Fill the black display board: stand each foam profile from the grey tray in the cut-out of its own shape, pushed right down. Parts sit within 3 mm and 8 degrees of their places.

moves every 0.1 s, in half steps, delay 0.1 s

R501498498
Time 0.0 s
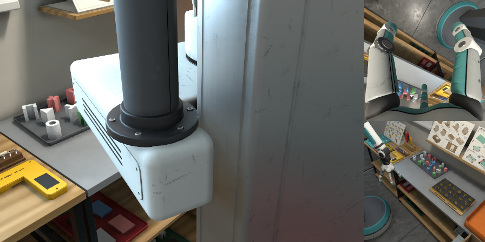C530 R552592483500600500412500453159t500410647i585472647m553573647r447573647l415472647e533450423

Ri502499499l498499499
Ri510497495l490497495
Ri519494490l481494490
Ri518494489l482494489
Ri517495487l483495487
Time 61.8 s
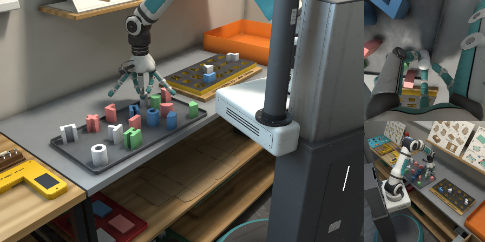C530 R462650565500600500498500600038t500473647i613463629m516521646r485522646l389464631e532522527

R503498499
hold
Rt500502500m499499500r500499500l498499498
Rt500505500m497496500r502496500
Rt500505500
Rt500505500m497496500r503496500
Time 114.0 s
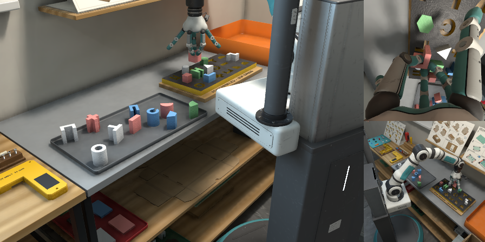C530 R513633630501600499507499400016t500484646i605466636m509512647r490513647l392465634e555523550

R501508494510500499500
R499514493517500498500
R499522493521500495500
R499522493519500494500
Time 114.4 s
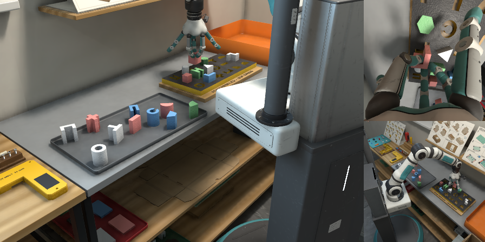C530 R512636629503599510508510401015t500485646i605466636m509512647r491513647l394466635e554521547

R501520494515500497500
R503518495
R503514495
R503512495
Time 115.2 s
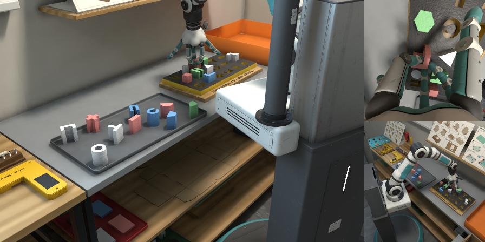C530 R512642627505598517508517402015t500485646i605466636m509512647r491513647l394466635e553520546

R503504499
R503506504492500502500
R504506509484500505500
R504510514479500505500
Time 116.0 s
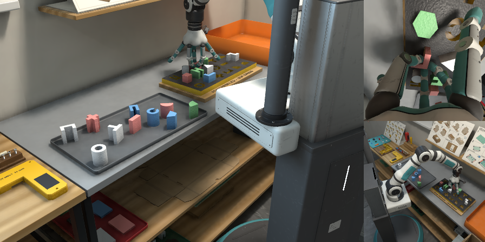C530 R513647630501600499507499400015t500485646i605466636m509512646r491513646l395466636e553528555

hold
Rm499499499
hold
Ri503499497m499499500l497499498
Rt500501500i501500499r500499500l499500499
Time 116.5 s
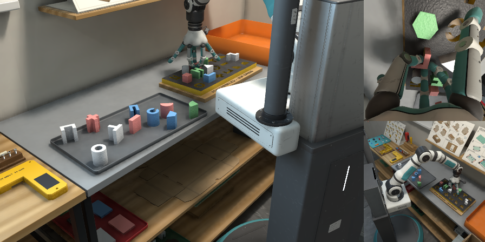C530 R513647630500600499507499400015t500485646i604466637m510512646r491513646l395466636e553528555

Rt500499500i501500500m500499500r499500500l501500500
Rm500500499r499501500l501500501
Rt500499500m501501500l503501502
Rt500499500i501500500m501502500r499502500
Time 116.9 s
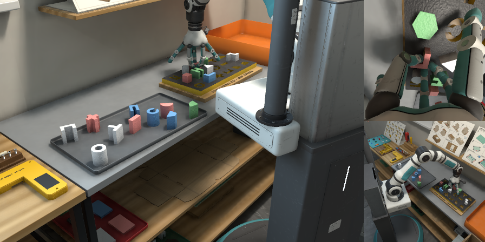C530 R513647630501600499507499400017t500484646i604466637m510512646r490513646l395466636e552528555

Rt500496500i499500501m502503500r498503500l501500501
Rt500492500i502499498m504506500r496506500l495498496
Ri505498495l493498494
Rt500497500i507497494m502504500l495498495
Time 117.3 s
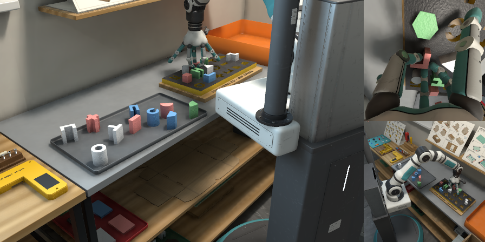C530 R513647630501600499507499400027t500478646i604466637m513516646r487517646l394465635e552528555

R503496499i507497493l493498494
R503482499i507498494l494498495
R499464497i504499496l494498494
R492450485500496500500i504499496m500501500l497499497
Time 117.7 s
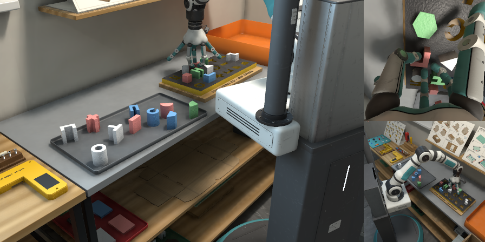C530 R513645630501600499507499400032t500476646i610464632m514519646r486519646l389464631e553527555

R484444466500490500500
R469454436500484500500
R451468410500478500500
R443484394500472500500
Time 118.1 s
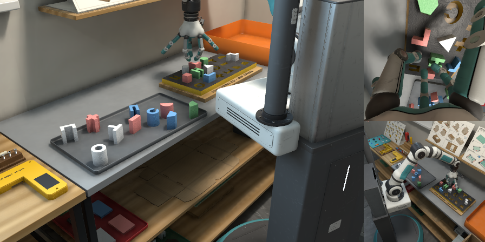C530 R506634616501600499519499402032t500476646i613463629m514520646r486519646l387463629e553519543

R442494389499472502500
R442498389499472502500
R442498389499472502500
R442498389499472502500
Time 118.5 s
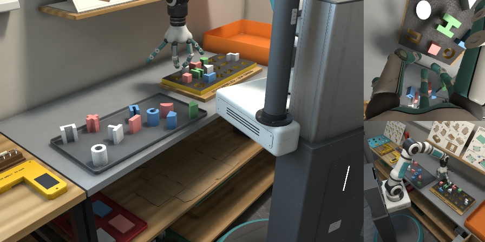C530 R494633594501600500538500407032t500476646i613463629m514520646r486519646l387463629e552514534

R442498389499472502500
R442498389497472501500
R440496388497472501500
R440498388500470500500
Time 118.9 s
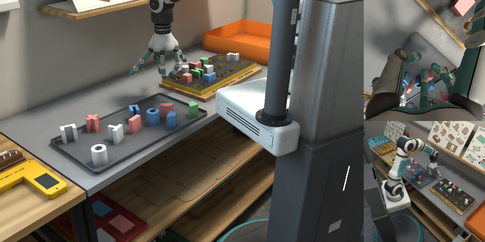C530 R479633566501600500559499419032t500476646i613463629m514520646r486519646l387463629e548511521

R442498389499470502500
R442498389499472502500
R442498389499472502500
R439500390499472502500
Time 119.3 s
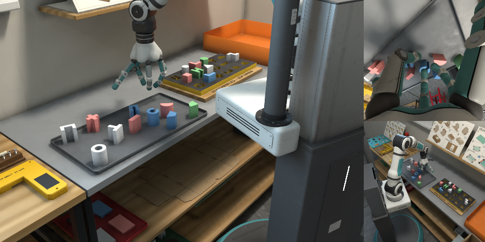C530 R468633544501600500574500433032t500476646i613463629m514520646r486519646l387463629e545511515

R439504390499472502500
R442512389497472501500
R444520393497474501500
R447526404499476502500
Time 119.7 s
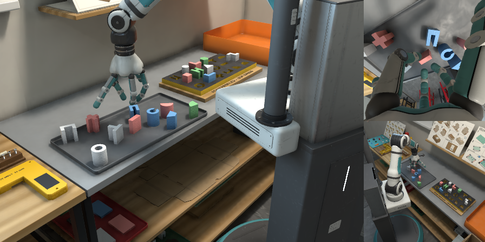C530 R453636517501600500588500452032t500476646i613463629m514520646r486519646l387463629e536515506

R456530417499478502500
R470526441499484502500
R480518465499492502500
R492508485499496502500
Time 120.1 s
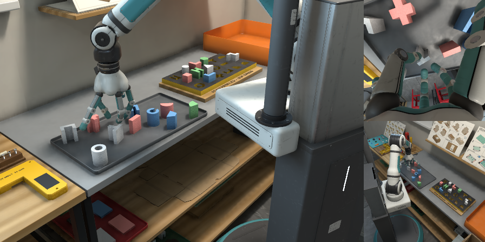C530 R445642503500600501593500464032t500476646i613463629m514520646r486519646l387463629e528520501

R500502496
hold
hold
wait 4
R502500501t500496500m502503500r498503500
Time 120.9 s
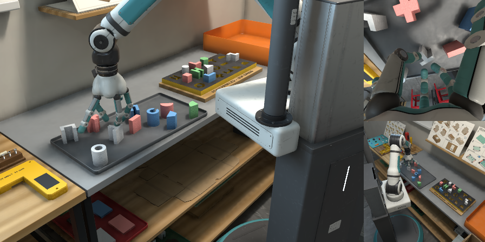C530 R445643502500600500593500464032t500476646i613463629m514520646r486519646l387463629e528520501

R502502501t500492500m505506500r496506500
R502504501t500491500m506507500r495508500
R503504499500502500500
R503504499t500497500m502503500
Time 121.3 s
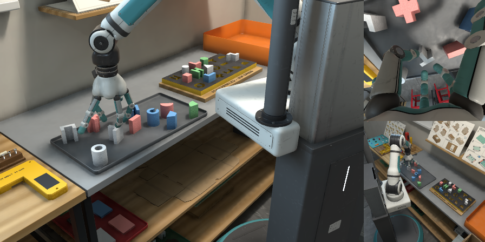C530 R445643502500600500593500464048t500468646i613463629m519525646r482526646l387463629e528520501

R503504499
R504504502
R502504501
R503510499
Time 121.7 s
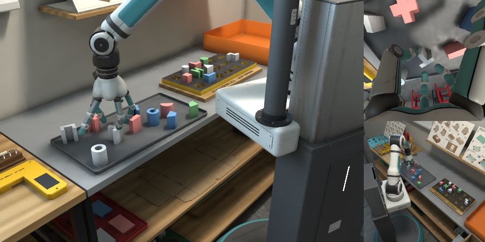C530 R445645503500600500593500463052t500466646i613463629m520527646r480528646l387463629e527520501

R503516499
R503516499
R503514499
R503512499
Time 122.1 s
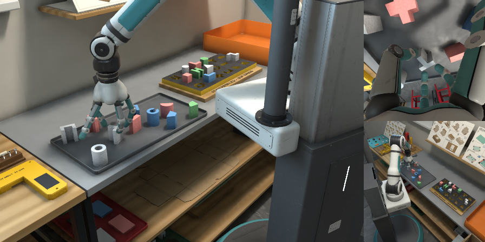C530 R445649502500600500593500463052t500466646i613463629m520527646r480528646l387463629e525522501

R502508501
hold
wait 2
Rt500503500m498498500r501497500
Rt500505500m497496500r502496500
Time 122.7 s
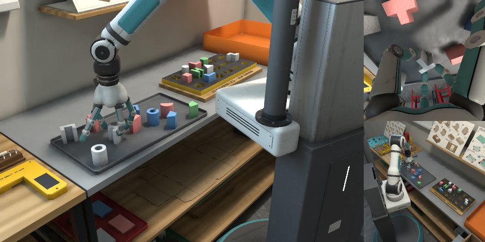C530 R445650503500600500593500463052t500466646i613463629m520527646r480528646l387463629e525523501

Rt500505500r502496500
Rt500505500m497496500r503496500
Rt500505500m497496500r503496500
Rt500499500m499498500r501500500
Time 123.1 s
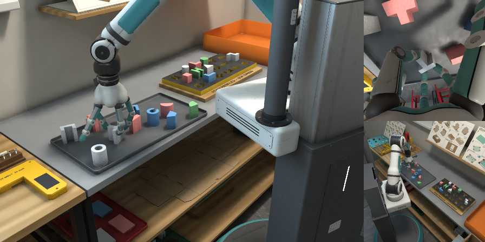C530 R445650503500600500593500463043t500471647i613463629m517524647r482524647l387463629e525523501

Rt500502499i498501502m499498499r501499499l502501502
Ri496501504m499499499l504501504
R503492499t500504499m499498499r501498499l505502504
R503482499i495502504
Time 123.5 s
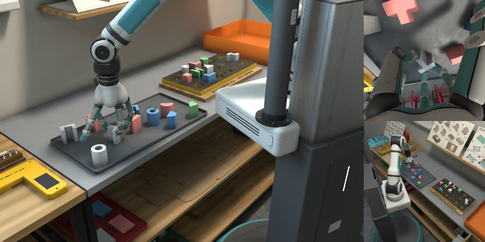C530 R445650503500600500593500463041t500472647i611464631m516523647r483523646l389464631e525522501

R503468499i498501502l502501502
R503452499i499501501l502500502
R503440499i498501501
R500438500i499500500l501500500
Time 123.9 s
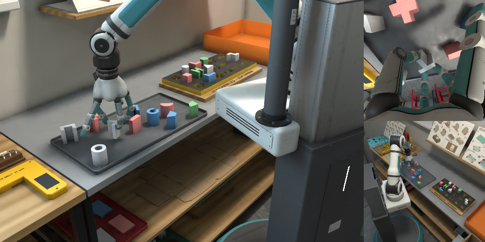C530 R445642502500600500593500463040t500473647i608465634m516523647r484523646l393465634e530519501

R500448500i499500501l499500499
R502462501l500501500
R503478499
R503490499i500500499l502500501
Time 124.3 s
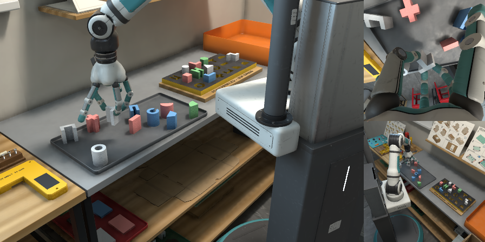C530 R445632502500600500593500463040t500473647i607465634m516523647r484523646l393465634e533516501

Ri502499498
R502498501i501500499
Ri499500501m498498499
R506498506500504500500
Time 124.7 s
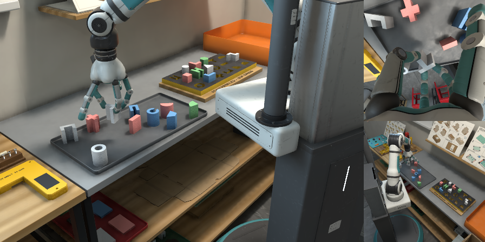C530 R445631503500600500593500463039t500473647i607465634m516522647r484523646l395466635e533516501

R512496516500512500500
R522492535500524500500
R534490555500536500500
R545492572500546500500
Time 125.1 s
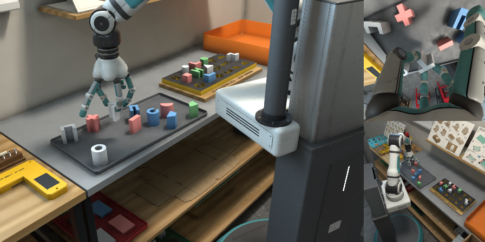C530 R448631508500600500587500451039t500474647i606465635m516522646r484523646l395465635e537514503

R553492583501554498500
R555492588501558498500
R555494588501560498500
R555496588503560499500
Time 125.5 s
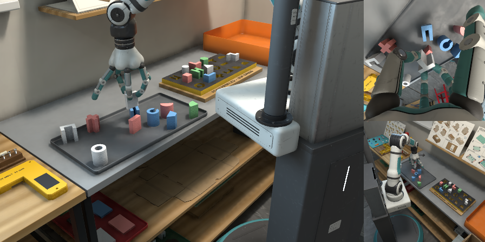C530 R458629524501600500564499423039t500474647i606465635m516522646r484522646l395465635e542512508

R556498589503560499500
R556498589501560498500
R554500590501558498500
R554498590503558499500
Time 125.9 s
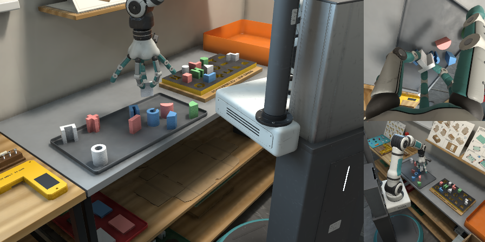C530 R471629547501600499517499401039t500474647i606466635m515522646r484522646l395465635e549510515

R555498588503558499500
R555498588501558498500
R555498591501560498500
R555498591503560499500
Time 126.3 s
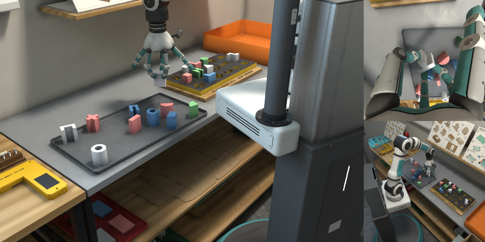C530 R482629568502600499472500404039t500474647i606466635m515522646r484522646l395465635e552510521

R555498591503558499500
R554498590501558498500m499498499r502500500
R554498590501560498500
R555498591503560499500m500498500r501499500
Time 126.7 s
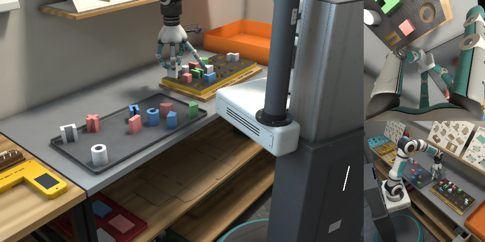C530 R494629588502600499432500427038t500474647i606466635m515522646r484523646l395465635e553512529

R555498591503558499500
R555498591501558498500
R555498591501558498500
R555498591503560499500
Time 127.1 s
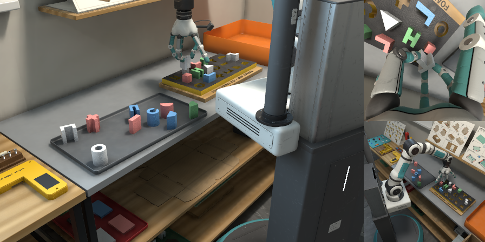C530 R505629609502600498407501464038t500474647i606466635m516522647r485522646l395465635e555516539

R555498591503560499500
R557498592502558501500
R557500592502558501500
R558502590501558498500
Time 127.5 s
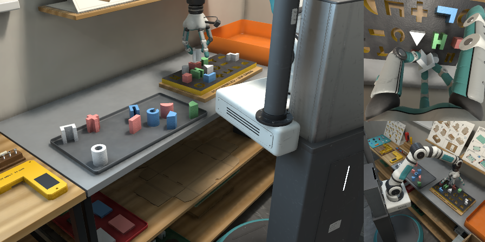C530 R515629627501600498400501504038t500474647i606466635m516522647r485522646l395465635e557520548

R555506591501560498500
R553508588502556501500
R550510577502550501500
R540510560503540499500
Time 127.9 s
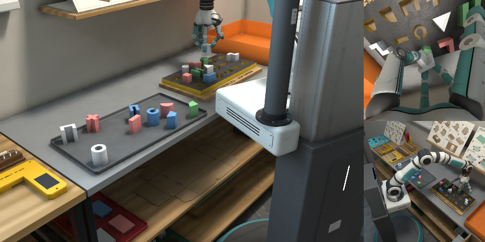C530 R527631648501600497412502547038t500474647i606466635m516522647r485522646l395465635e559530560

R526508541503526499500
R514502521502514501500
R508498507500506500500
hold
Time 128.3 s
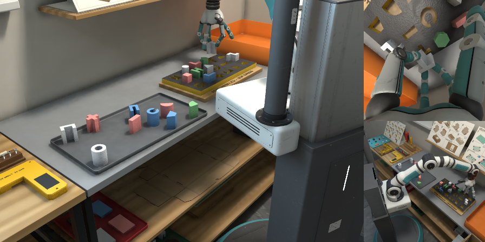C530 R533633658500600498425501566038t500474647i606466635m516522647r485522646l395465635e561537567

R500498500503500499500t500502499m498498499r501499500
hold
hold
R504504497499500506500
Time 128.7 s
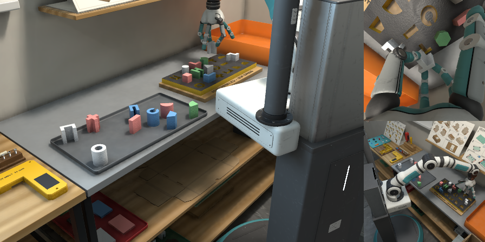C530 R533632658501600499425501566038t500474646i606466635m515522647r485522647l395465635e561536567

R504508497498498512500
R507514499497498519500
R506520501495500522500
R507522504494500520500
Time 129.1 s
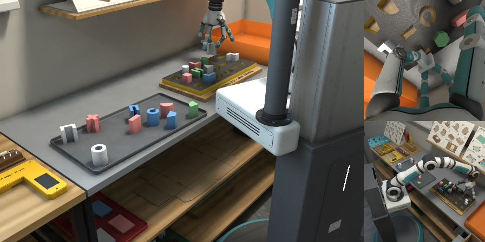C530 R534635658490599496425495566038t500474646i606466635m515522647r485522647l395465635e565537569

R505520503495500513500
R504518500498500508500
R504514497
R506508497
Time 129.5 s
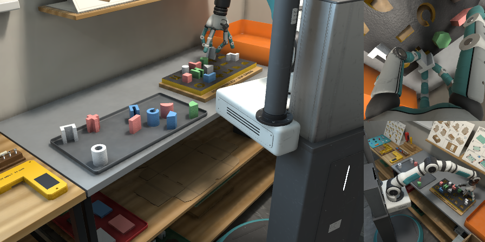C530 R534640659482598493425491566038t500474646i606466635m515522647r485522647l395465635e566540571

R508506498
R509504500
R507502499
R504502497
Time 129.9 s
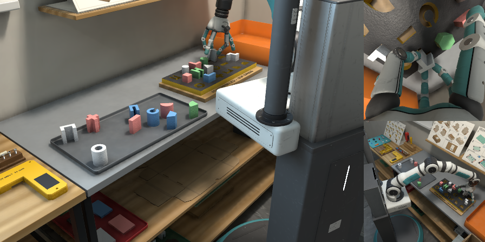C530 R535642659481598493426490566038t500474646i606466635m515522647r485522647l395465635e567540571

R499504497501500498500
R495506497502500492500m500497499r501498499
R490508497504500484500
R488512496507500479500
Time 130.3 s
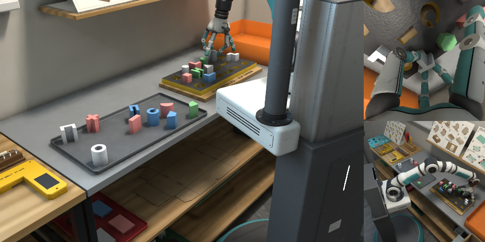C530 R535643659484598494425492566037t500474646i606466635m516522647r485522646l395465635e566540571

R489514494507500479500
R493512496506500485500
R497512496502500492500
R499506497502500496500
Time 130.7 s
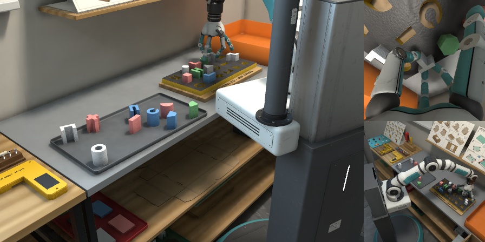C530 R533646658498600499425499566037t500474646i606466635m516521646r486522646l395465635e561541570

hold
R501500498500500500500
hold
Rt500501500m499499500r500499500
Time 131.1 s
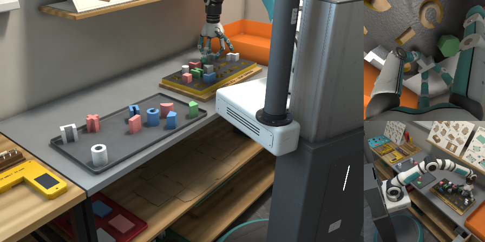C530 R533647658499600499425500566037t500474646i606466635m516521646r486522646l395465635e560541570

Rr500499500
Rt500499500m500501500r500501500
Rm501501500
Rt500499500r499501500
Rt500499500m502501500r499501500
Rt500497500m502503500r497503500
Rt500495500m503503500r497504500
